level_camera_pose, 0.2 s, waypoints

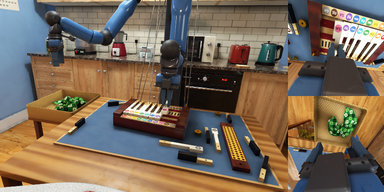R -465 174 1002, 0 100 0, -15 0 99, 94. L 106 284 723, 0 100 0, -95 0 30, 13. Base. Camera 401, 1 33 94, 100 -3 0
R384543500500600500485500599094 L526571431500600500405500530013 B500500500

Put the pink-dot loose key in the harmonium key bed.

L526573431500600500406500533007
